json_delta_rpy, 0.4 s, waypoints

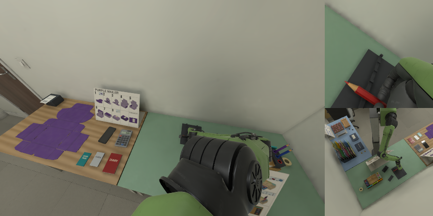R 230 -525 24, -2 -1 -100, 43 -90 0, 0, tips 18 35 106, 19 55 108, 7 43 66, -10 41 59. Base. Head -49 46. Camera 103 -62 808, 46 -52 -72, -75 -66 0

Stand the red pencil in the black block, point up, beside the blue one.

{"arm": {"position": {"x": 0.0, "y": 0.5, "z": 13.8}, "rotation": {"roll": 0.1, "pitch": 0.1, "yaw": 0.0}, "thumb": {"thumb_x": 0.0, "thumb_y": 4.0, "thumb_z": -1.1}, "index": {"index_x": 1.0, "index_y": -3.9, "index_z": -0.8}, "middle": {"middle_x": 0.0, "middle_y": 1.0, "middle_z": -2.1}, "ring": {"ring_x": 0.0, "ring_y": 0.8, "ring_z": -0.5}}}
